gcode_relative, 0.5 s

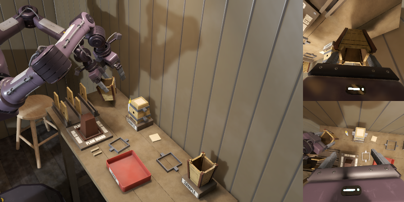R 534 -199 335, 37 8 -93, 21 -98 0, 110. L 595 -12 141, 46 -30 -83, 61 79 6, 80. Base. Camera -15 -1230 1037, 48 65 -59, 82 -57 4

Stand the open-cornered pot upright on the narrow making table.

T1 G91 G1 X-0.3 Y-0.4 Z-0.1
T2 G91 G1 X8.0 Y-8.1 Z-42.7 A2.1 B8.3 C7.1 S67.6
